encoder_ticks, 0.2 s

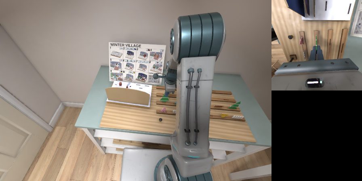R joints -13 29 -18 117 15 36 76, 502 -17 918, 0 0 -100, 100 -2 0, 3. Torso joints 535. Base. Camera 0 154 1542, 64 3 -77, 5 -100 0
1899,2374,1838,3382,2215,2458,2914,3,535,0,0,2048

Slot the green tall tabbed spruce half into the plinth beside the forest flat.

1907,2343,1866,3366,2171,2496,2813,0,535,0,0,2048
